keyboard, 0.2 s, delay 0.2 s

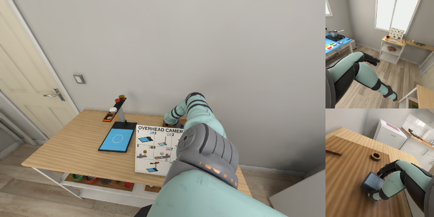R 172 674 578, 17 94 29, 86 0 -51, 46, tips 13 10 104, 18 70 106, 4 69 106. L -532 121 -130, -36 65 67, 82 -13 56, 81, tips 13 10 103, 18 -89 104, 3 -89 105. Base. Head -60 37. Camera 723, 0 60 80, 100 0 0

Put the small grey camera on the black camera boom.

R> x22 thumb 0 2 0 index 0 3 -1 middle 0 7 0
